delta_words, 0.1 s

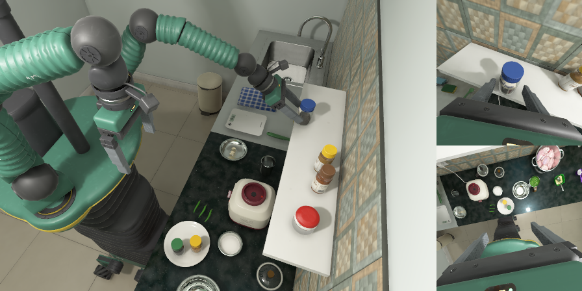R -184 492 381, 0 100 0, -30 0 -95, 110. L 277 682 684, 75 65 -13, -16 0 -99, 69. Camera 1221, 0 79 62, 100 0 0

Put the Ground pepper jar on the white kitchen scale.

R right 0 L right 28 down 7 near 5 tipaway 0
